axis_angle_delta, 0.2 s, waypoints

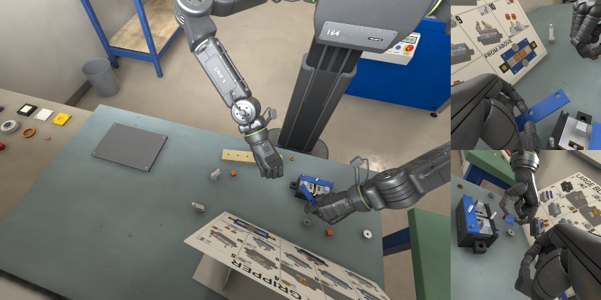R 526 -133 80, 13 18 -97, 69 69 22, 0, tips 14 34 90, 16 43 91, 6 36 58, -9 35 51, -18 34 47. L 570 -10 57, -32 -33 -89, -79 62 5, 6, tips 14 -25 91, 16 -50 91, 5 -38 53, -9 -35 47, -18 -35 43. Base. Camera 855 -162 677, -52 -17 -84, -30 95 -1

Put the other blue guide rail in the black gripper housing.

right position: 0.0 0.0 0.0; thumb: 0.0 0.1 -0.1; index: 0.0 -0.2 -0.1; middle: 0.0 0.0 0.0; ring: 0.0 0.0 0.0; little: 0.0 0.0 0.0
left position: -1.3 0.7 1.1; rotation: 0.41 -0.37 0.84 10.5; gripper: 0.0; thumb: 0.1 -0.5 -0.3; index: 0.0 0.3 -0.2; middle: 0.0 0.0 0.0; ring: 0.0 0.0 0.0; little: 0.1 0.1 0.1
base: 0.0 0.0 0.0
